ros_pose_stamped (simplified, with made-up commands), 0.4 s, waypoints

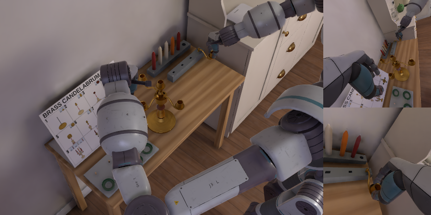R 697 -365 81, 3 -1 -100, 79 -61 3, 18, tips 21 36 153, 31 76 155, 6 73 155. L 616 299 411, -1 -1 -100, -64 77 0, 37, tips 21 -29 153, 30 -86 154, 6 -87 154. Base. Camera -68 888 1485, 41 -45 -79, -75 -67 -1
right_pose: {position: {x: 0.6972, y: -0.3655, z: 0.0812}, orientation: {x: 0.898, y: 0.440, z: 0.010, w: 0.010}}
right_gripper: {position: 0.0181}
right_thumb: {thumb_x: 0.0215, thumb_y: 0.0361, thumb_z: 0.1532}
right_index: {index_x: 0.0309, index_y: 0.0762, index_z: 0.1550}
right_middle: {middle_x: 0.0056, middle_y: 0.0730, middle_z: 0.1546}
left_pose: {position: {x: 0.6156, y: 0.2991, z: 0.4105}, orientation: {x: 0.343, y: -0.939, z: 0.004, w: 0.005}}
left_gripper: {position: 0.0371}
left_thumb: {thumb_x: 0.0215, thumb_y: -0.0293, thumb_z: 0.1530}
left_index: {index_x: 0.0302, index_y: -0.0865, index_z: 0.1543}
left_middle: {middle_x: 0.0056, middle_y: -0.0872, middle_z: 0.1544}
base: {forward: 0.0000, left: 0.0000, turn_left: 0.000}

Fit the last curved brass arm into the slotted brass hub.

right_pose: {position: {x: 0.7003, y: -0.3662, z: 0.1160}, orientation: {x: 0.898, y: 0.439, z: -0.005, w: -0.004}}
right_gripper: {position: 0.0031}
right_thumb: {thumb_x: 0.0245, thumb_y: 0.0630, thumb_z: 0.1442}
right_index: {index_x: 0.0289, index_y: 0.0578, index_z: 0.1480}
right_middle: {middle_x: 0.0063, middle_y: 0.0645, middle_z: 0.1510}
left_pose: {position: {x: 0.6154, y: 0.2991, z: 0.4108}, orientation: {x: 0.343, y: -0.939, z: 0.004, w: 0.005}}
left_gripper: {position: 0.0370}
left_thumb: {thumb_x: 0.0214, thumb_y: -0.0295, thumb_z: 0.1530}
left_middle: {middle_x: 0.0056, middle_y: -0.0880, middle_z: 0.1545}
base: {forward: 0.0001, left: 0.0000, turn_left: 0.000}
